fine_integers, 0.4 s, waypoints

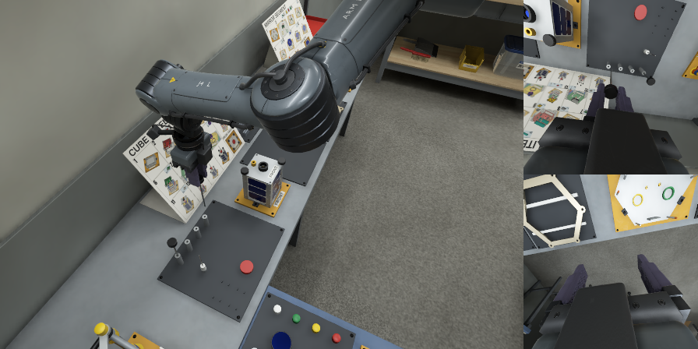R 170 -441 278, 0 0 -100, 0 -100 0, 94. L 383 472 258, 0 1 -100, 0 100 1, 24. Base. Camera 21 858 862, 27 -59 -76, -90 -43 0
16998,-44051,27772,-31407,-18,-7,9400,38305,47167,25841,-3,31379,134,2357,0,0,0

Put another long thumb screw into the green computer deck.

17013,-44039,27788,-31406,-17,-14,9400,35152,32205,31096,-3,31426,51,2,5,6,0
